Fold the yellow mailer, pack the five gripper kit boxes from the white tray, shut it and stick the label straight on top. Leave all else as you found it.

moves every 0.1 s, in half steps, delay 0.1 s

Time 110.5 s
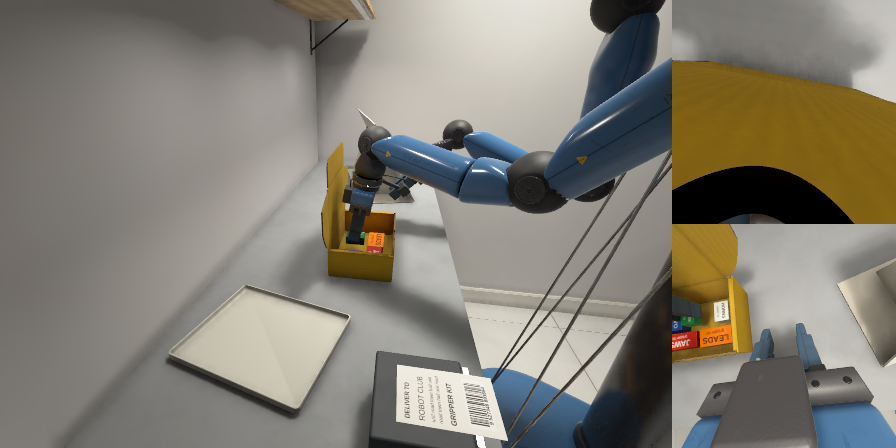C526 R539583474434574512518500598035e649561436 L510596430483598503518500598029e579541374

L500520500500500500508
hold
hold
hold
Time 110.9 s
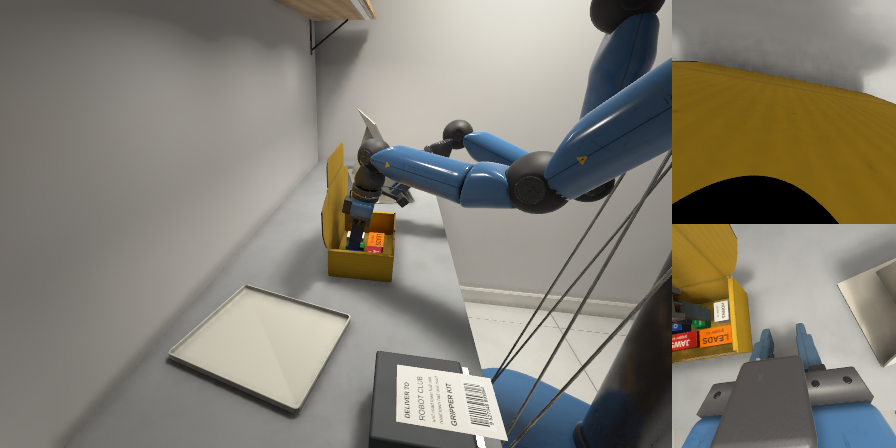C526 R539583474434574512518500598035e649561436 L510601430483598503518500598029e578541373

hold
L500496500
L500478500
R500498500500498500503 L500454498
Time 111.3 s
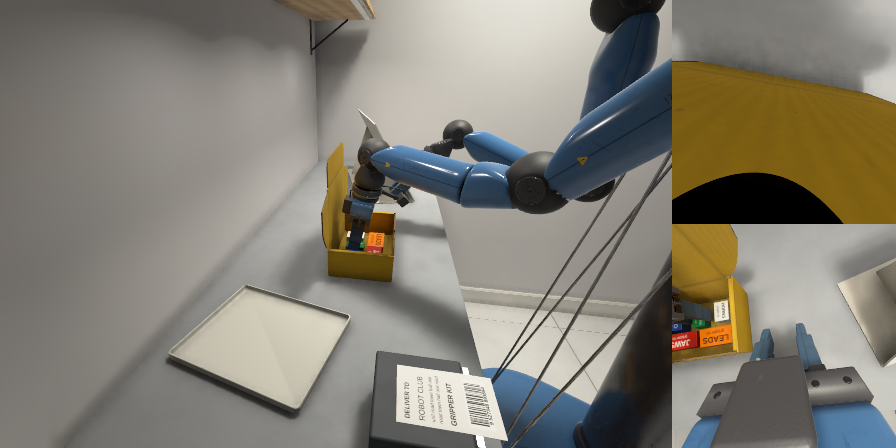C526 R539583474434574512518500598035e649561436 L510601430483598503518500598037e579541373

R493496497502484498500 L503428495
R486496492505470493500 L504412489500506500500
R480496491507462491500 L500430464502524502500
R478496492506456489500 L497458434504540501500
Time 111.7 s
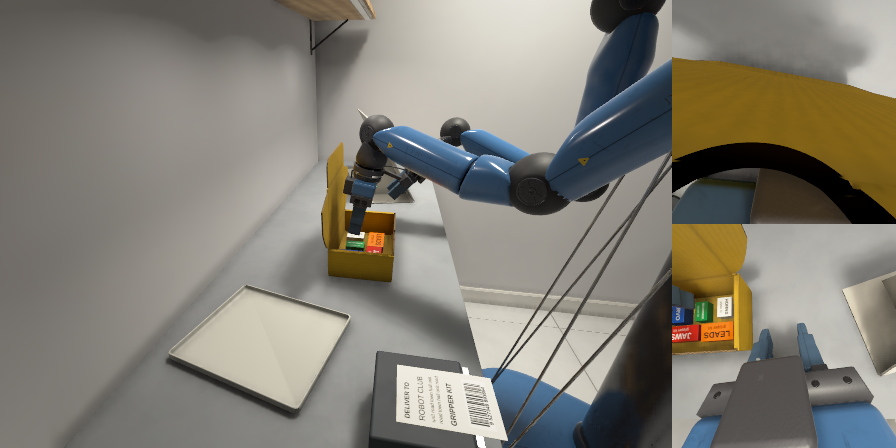C526 R538582473435576505506498600038e645561437 L511586429483598504520500598037e579541373

R478494490506454489500 L496480417504548501500
R478492488506454489500 L495490414505552503503
R478494490506454489500 L495494414505554503500
R478494492506454489500 L493494414505554503500
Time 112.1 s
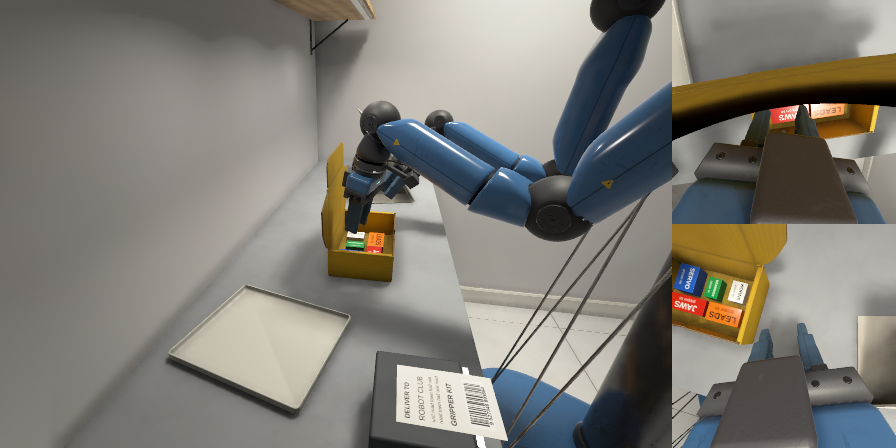C526 R532581471444582486467494594038e630561445 L509580410484598515557497582037e582549358

R476494492506454489500 L494494416505552503500
R476494492508454488503 L494496418505552503500
R478494490508454488500 L493498426504550501500
R478494490506456489500 L488500433504550501500
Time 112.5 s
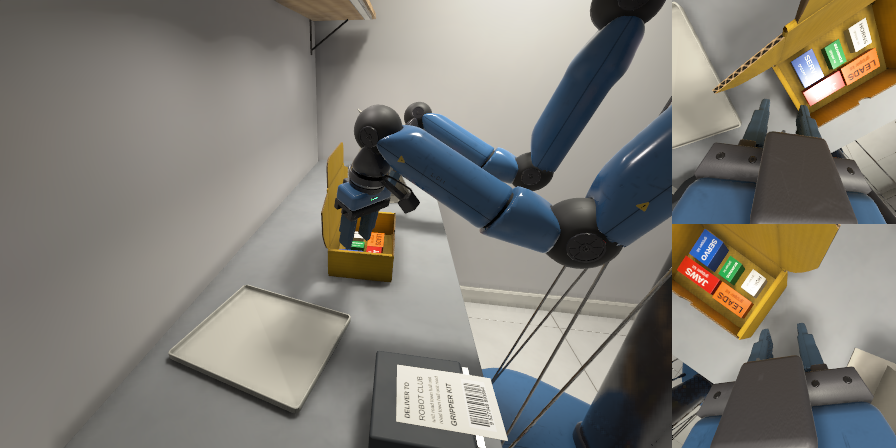C526 R528580469457586474439493579038e619559450 L508578394489596524582496557040e583552350

R480494491505460491500 L484502442505552503500
R485494493505466493500 L481506450507552503500
R491496497503480495500 L480510457507552503500
L477512461505552503500
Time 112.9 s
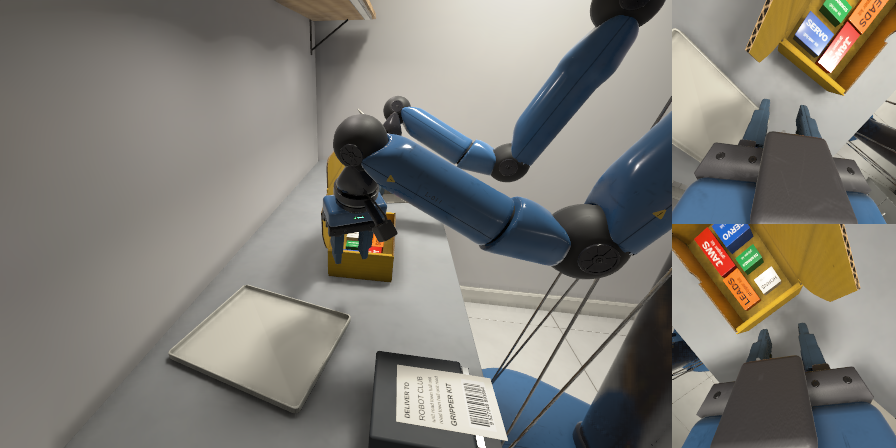C526 R523579467472590467417495556041e608554455 L505579381498595531598495521040e579551344

L478512469505548503500
L481510475505540503500
L489504486502522502500
L497500496
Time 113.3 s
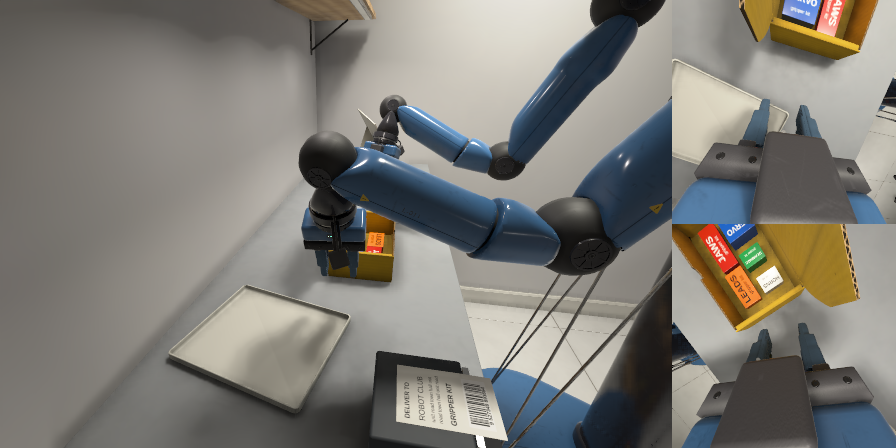C526 R523579467474591467416496554041e606554455 L500582373508594534599497485040e572547341

hold
hold
L500498500
R500492498e500492500 L500492500e500492500
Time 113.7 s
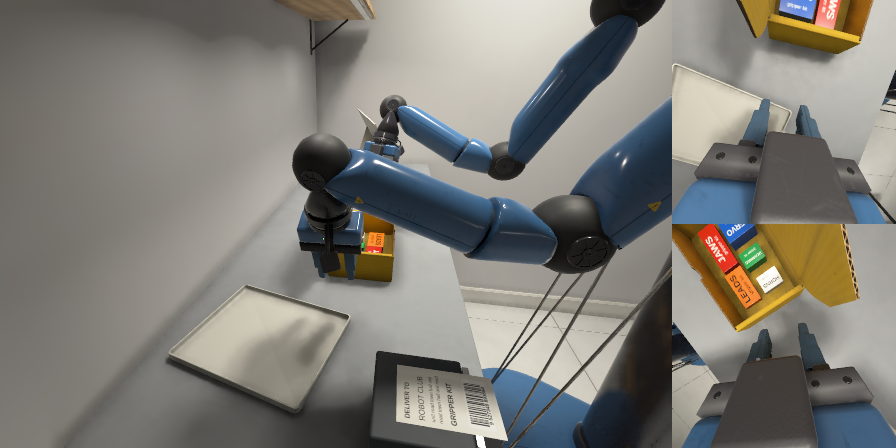C526 R523579467474591467416496554041e606554455 L499582373508594534598498482040e571546341

R500480498e500480500 L500480500e500480500
R500468500e500468500 L500468500e500468500
R502456500e498460500 L502456500e500462500
R502446500e496458503 L502446500e498458500
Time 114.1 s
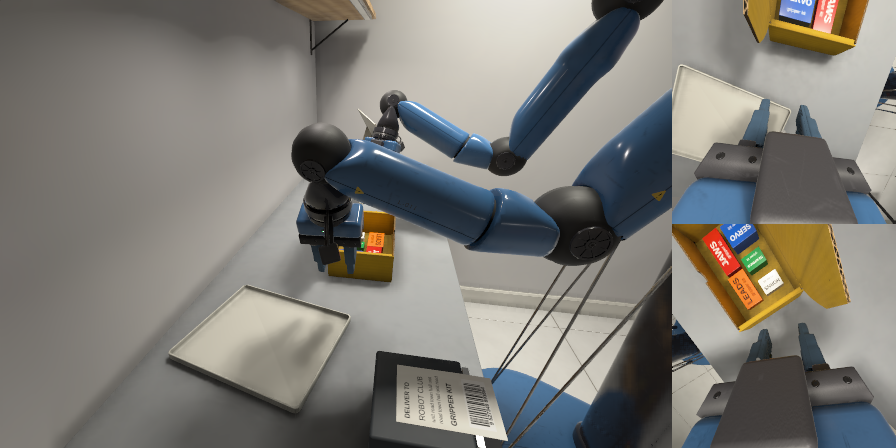C526 R523575467474591467416496554041e606550455 L499578373508594534598498482040e571542341

R500452500e498458500 L500452500e498458500
R500458500e498458500 L500458500e498458500
R500460500e500458500 L500460500e500458500
R500460500e500458500 L500460500e500458500
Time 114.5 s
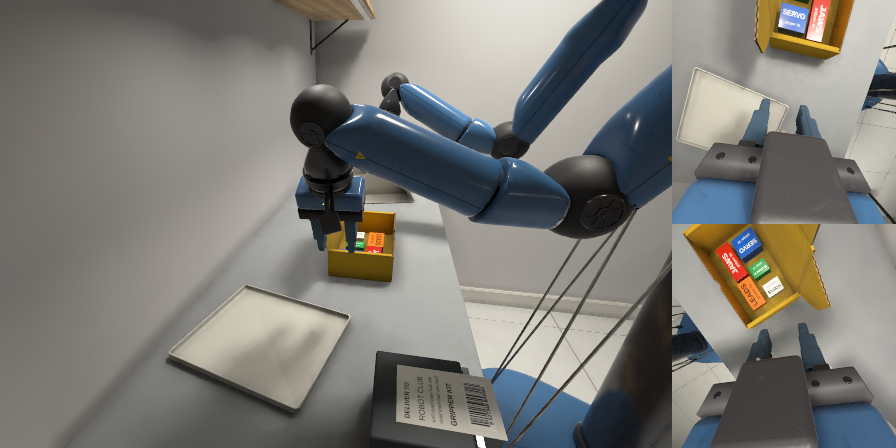C526 R523564467474591467416496554041e606540456 L499567373508594534598498482040e571533341

R500460500e500458500 L500460500e500460500
R500458500e500460500 L500458500e500460500
R500460500e500460500 L500460500e500460500
R500460500e500460500 L500460500e500460500
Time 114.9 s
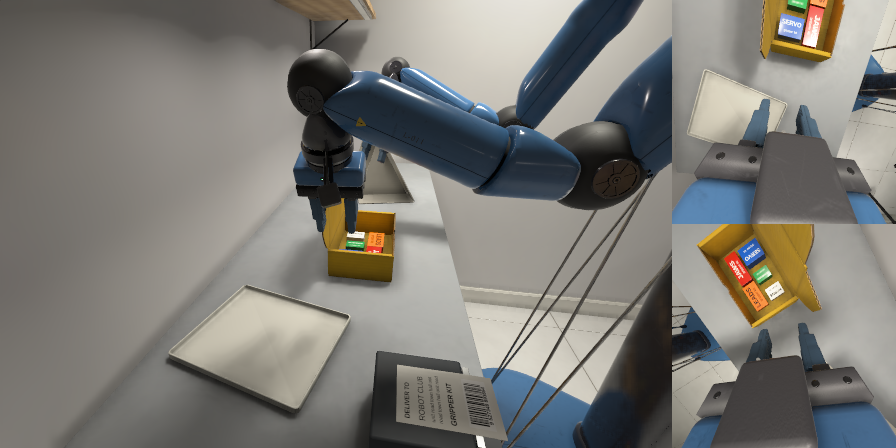C526 R523555467474591467416496554041e606531456 L499558373508594534598498482040e571524341

R502460500e500460500 L502460500e500460500
R500462500e502460500 L502462500e502460500
R500470500e504460499 L500468500e502460500
R502482500e504472499 L500480500e502472500
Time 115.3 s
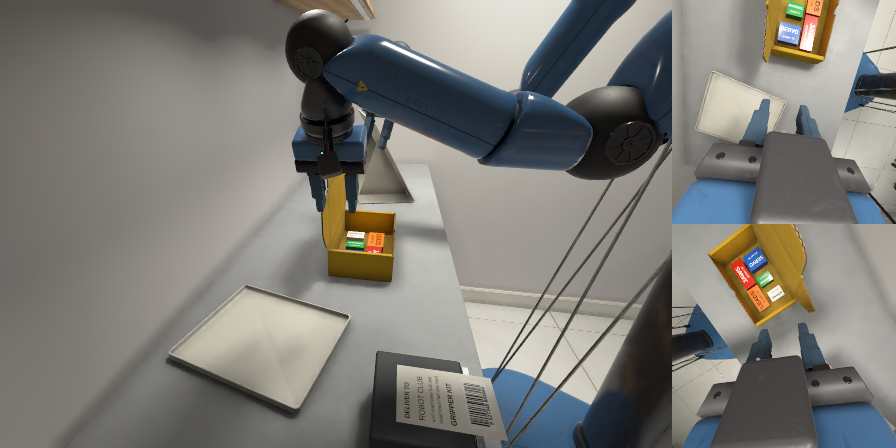C526 R523546467474591467416496554041e606522456 L499549373508594534598498482040e571515341

R502492500
hold
hold
hold
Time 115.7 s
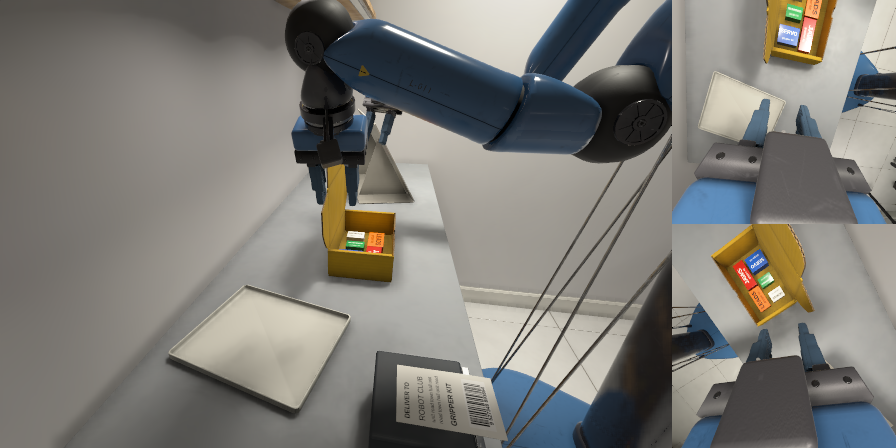C526 R523544467474591467416496554041e607519455 L500547373508594534598498482040e571511341

hold
R489510506502490498500 L498508513
R474526515503482495500 L495518527500502500500
R461538521503474493500 L489528542498502500500
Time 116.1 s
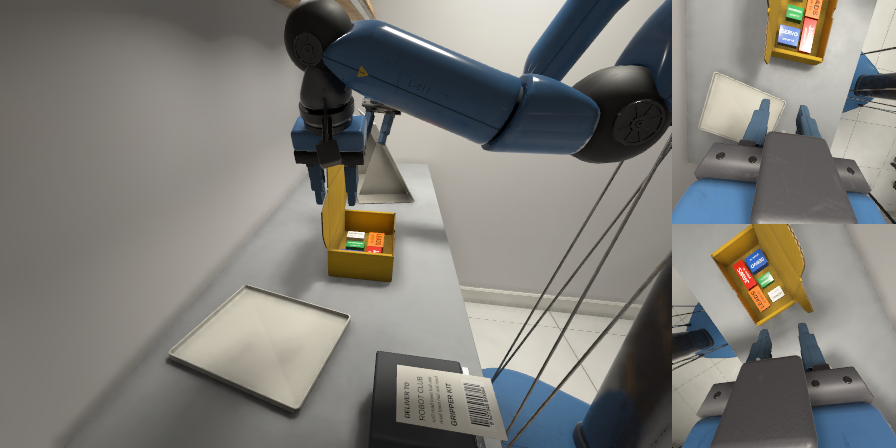C526 R522545468475591466414496551041e605518456 L499548374508594534598498482040e571511342

R454546526505468493500 L485534553498502500497
R450548529507466493500 L485536555
R453546520507468493497 L487536555
R464540490505478495500 L487534555500500502500
